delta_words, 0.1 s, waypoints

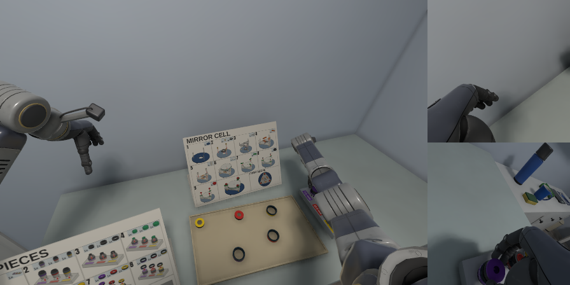R 440 652 497, 0 100 -1, 85 -1 -53, 29, tips 14 24 124, 24 68 125, 6 68 125, -10 43 56, -22 42 51. L -332 352 382, 0 100 0, 24 0 -97, 96, tips 15 12 123, 21 -106 124, 4 -106 125, -13 -107 122, -28 -104 102. Base. Camera 716, 0 63 78, 100 0 0

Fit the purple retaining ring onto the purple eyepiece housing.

R down 1 ccw 1 close 14t500499500i500501500m500501500r500499500l500500500 L right 0 B500500500
